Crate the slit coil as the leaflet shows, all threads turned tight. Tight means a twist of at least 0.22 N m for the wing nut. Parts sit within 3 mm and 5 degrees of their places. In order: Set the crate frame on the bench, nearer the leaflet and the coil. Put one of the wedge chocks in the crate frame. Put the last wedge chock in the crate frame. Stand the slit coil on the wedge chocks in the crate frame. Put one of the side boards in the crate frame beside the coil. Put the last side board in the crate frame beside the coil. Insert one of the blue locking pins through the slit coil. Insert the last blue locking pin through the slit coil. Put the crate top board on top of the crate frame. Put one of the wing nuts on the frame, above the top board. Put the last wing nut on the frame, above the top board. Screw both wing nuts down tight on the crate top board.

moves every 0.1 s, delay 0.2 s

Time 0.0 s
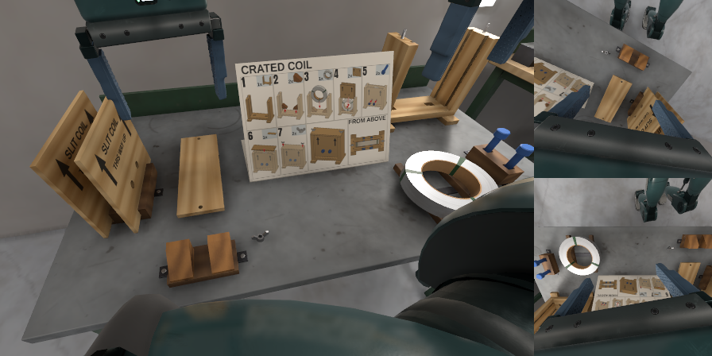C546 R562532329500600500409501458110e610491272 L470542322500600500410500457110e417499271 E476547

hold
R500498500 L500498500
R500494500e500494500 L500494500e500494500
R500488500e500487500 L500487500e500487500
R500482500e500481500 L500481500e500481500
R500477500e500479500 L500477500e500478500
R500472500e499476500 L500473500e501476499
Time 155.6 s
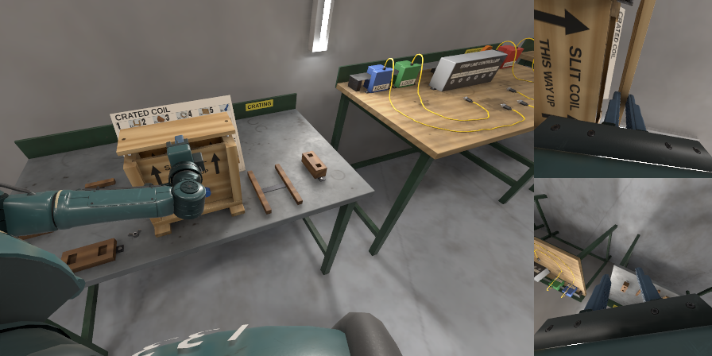C543 R614577303507587548439542433044e634543208 L442592383465501594499400500012e396570301 E519543

L500510496501500500500
L500509499
L500509500
L500510500
L500511500
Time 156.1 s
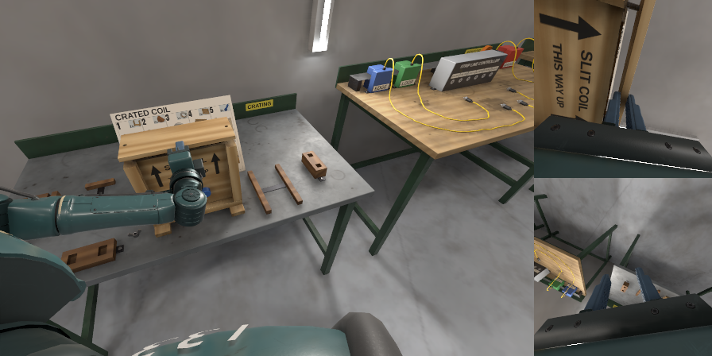C543 R614577303507587548439542433044e634543208 L442597382465500594499400500012e396572301 E519543

L500511500
hold
L500502499
hold
hold
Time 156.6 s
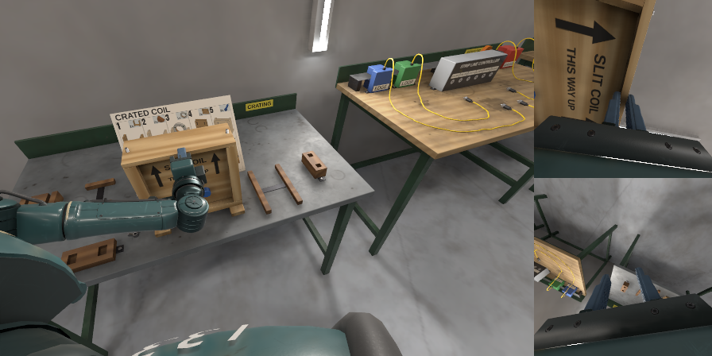C543 R614577303507587548439542433044e634543208 L442601382466500594500400499012e397574300 E519543

L500500500
hold
L500500500500500500513
hold
hold
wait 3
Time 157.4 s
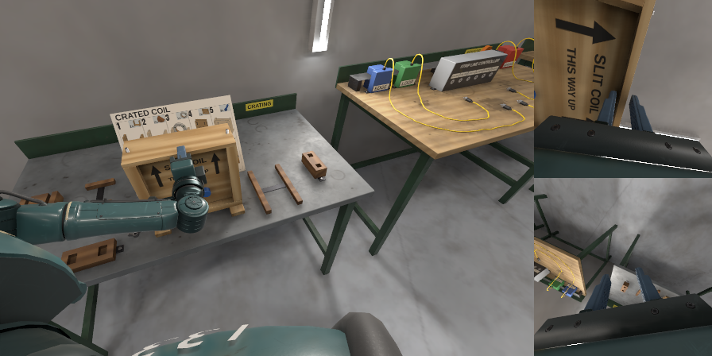C543 R614577303507587548439542433044e634543208 L442601382466500594500400499025e397574300 E519543

L503500491
L506500481
L508500472499500501500e497500498
L504499468498502503500
L486499474496506508500
L466500484493510513500
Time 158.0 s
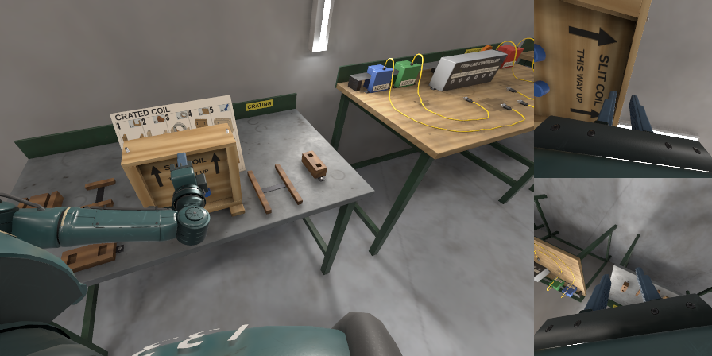C543 R614576303507587548439542433044e634543208 L444600371467501594501400501025e395573299 E519543

L453501489491513517500
L451500490491514518505
L450501490491514518500
L450501490490513518509
L450501490490513518500
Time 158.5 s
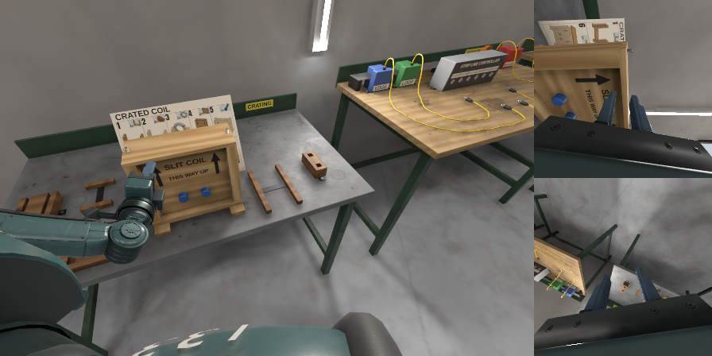C543 R614576303507587548439542433044e634543208 L422600364488508599532406512030e377548283 E519543

L449501489490514518504
L449502489490514518500
L449502489491513518504
L449502489491513518500
L448502489490513518504
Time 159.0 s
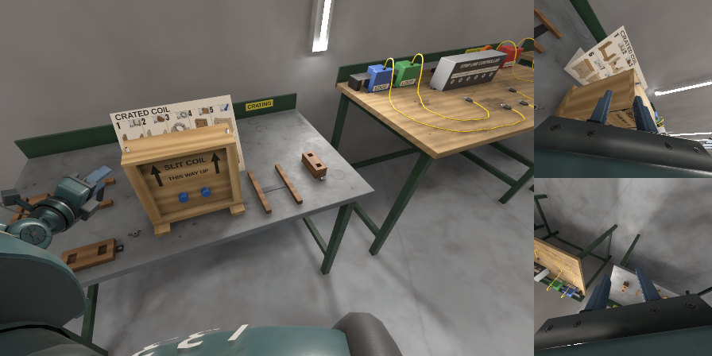C543 R614576303507587548439542433044e634543208 L395601358507526596565425515042e374523270 E519543

L448501489490514518500
L448501489490514518504
L448502489491513518500
L448502489491513518500
L448502488490514518500
